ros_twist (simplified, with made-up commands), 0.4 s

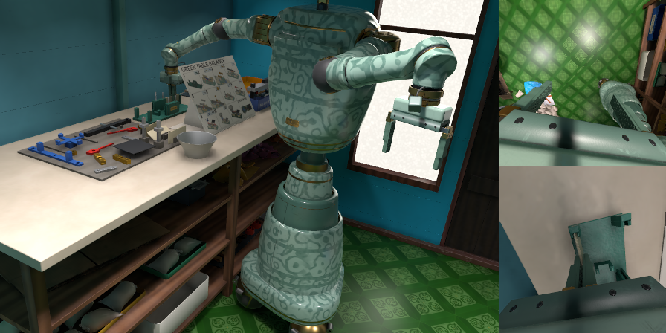R 112 -779 53, -5 -1 -100, -31 95 1, 3. L 410 554 270, 0 0 -100, 0 -100 0, 110. Base. Camera 1317 938 603, -66 -64 -39, -72 69 7

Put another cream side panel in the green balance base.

right_twist: {linear: {x: 0.001, y: 0.000, z: -0.001}, angular: {x: 0.00, y: 0.00, z: 0.00}}
right_gripper: {position: 0.018}
left_twist: {linear: {x: 0.000, y: 0.000, z: 0.000}, angular: {x: 0.00, y: 0.00, z: 0.00}}
left_gripper: {position: 0.110}
cmd_vel: {linear: {x: 0.000, y: 0.000}, angular: {z: 0.000}}
